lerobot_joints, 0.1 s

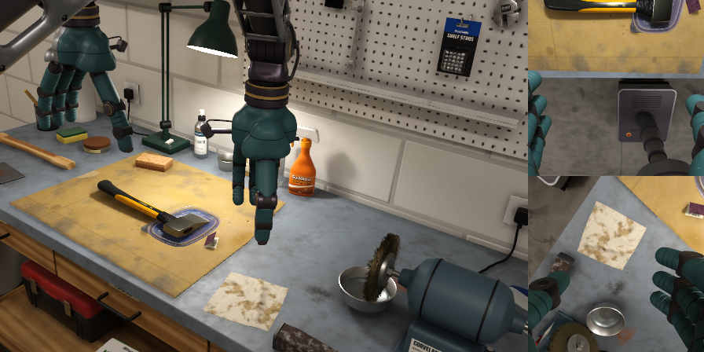R joints -5 50 -1 84 -25 50 -19, 772 -147 225, -1 0 -100, 76 65 -1, 123, tips 0 -84 231, 37 67 234, 0 67 234, -37 67 234. L joints -6 34 -14 97 -16 49 95, 697 285 314, 0 0 -100, 0 -100 0, 202, tips 0 120 232, 37 -117 234, 0 -117 234, -37 -117 234. Torso joints 305. Camera -5 -649 755, 76 48 -44, 56 -83 6
{"right_j1.pos": -4.6, "right_j2.pos": 50.4, "right_j3.pos": -1.1, "right_j4.pos": 84.2, "right_j5.pos": -25.4, "right_j6.pos": 50.1, "right_j7.pos": -19.3, "right_grip.pos": 61, "right_thumb_x.pos": 0.0, "right_thumb_y.pos": -83.7, "right_thumb_z.pos": 231.5, "right_index_x.pos": 36.8, "right_index_y.pos": 67.2, "right_index_z.pos": 234.4, "right_middle_x.pos": 0.0, "right_middle_y.pos": 67.2, "right_middle_z.pos": 234.4, "right_ring_x.pos": -36.8, "right_ring_y.pos": 67.2, "right_ring_z.pos": 234.4, "left_j1.pos": -6.0, "left_j2.pos": 33.9, "left_j3.pos": -13.9, "left_j4.pos": 97.3, "left_j5.pos": -16.5, "left_j6.pos": 48.5, "left_j7.pos": 95.3, "left_grip.pos": 100, "left_thumb_x.pos": 0.0, "left_thumb_y.pos": 119.6, "left_thumb_z.pos": 231.8, "left_index_x.pos": 36.8, "left_index_y.pos": -116.9, "left_index_z.pos": 234.5, "left_middle_x.pos": 0.0, "left_middle_y.pos": -116.9, "left_middle_z.pos": 234.5, "left_ring_x.pos": -36.8, "left_ring_y.pos": -116.9, "left_ring_z.pos": 234.5, "t1.pos": 304.9}

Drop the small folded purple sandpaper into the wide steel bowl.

{"right_j1.pos": -6.9, "right_j2.pos": 53.1, "right_j3.pos": -2.8, "right_j4.pos": 81.6, "right_j5.pos": -23.1, "right_j6.pos": 49.7, "right_j7.pos": -11.0, "right_grip.pos": 51, "right_thumb_x.pos": 0.0, "right_thumb_y.pos": -71.7, "right_thumb_z.pos": 231.5, "right_index_x.pos": 36.9, "right_index_y.pos": 55.2, "right_index_z.pos": 234.4, "right_middle_x.pos": 0.0, "right_middle_y.pos": 55.2, "right_middle_z.pos": 234.4, "right_ring_x.pos": -36.9, "right_ring_y.pos": 55.2, "right_ring_z.pos": 234.4, "left_j1.pos": -5.9, "left_j2.pos": 33.9, "left_j3.pos": -13.8, "left_j4.pos": 97.2, "left_j5.pos": -16.4, "left_j6.pos": 48.7, "left_j7.pos": 95.3, "left_grip.pos": 100, "left_thumb_x.pos": 0.0, "left_thumb_y.pos": 119.6, "left_thumb_z.pos": 231.8, "left_index_x.pos": 36.8, "left_index_y.pos": -116.9, "left_index_z.pos": 234.5, "left_middle_x.pos": 0.0, "left_middle_y.pos": -116.9, "left_middle_z.pos": 234.5, "left_ring_x.pos": -36.8, "left_ring_y.pos": -116.9, "left_ring_z.pos": 234.5, "t1.pos": 304.9}
